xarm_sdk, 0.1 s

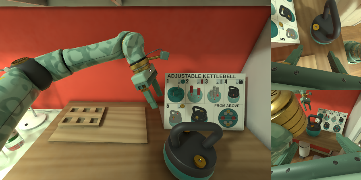R 107 -347 282, 80 57 -19, 59 -72 35, 110. L 540 89 255, -1 -50 -87, -100 2 0, 70. Base. Head 22 31. Camera 190 33 503, 79 32 -52, 37 -93 0
right.set_servo_cartesian([107.4, -346.5, 282.1, 118.1, -66.4, 99.3])
right.set_gripper_position(850)
left.set_servo_cartesian([540.1, 88.6, 255.2, -179.8, -30.0, -91.5])
left.set_gripper_position(541)
base.move(0.0, 0.0, 0.0)
head.move(21.8, 31.2)

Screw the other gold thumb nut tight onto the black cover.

finish()
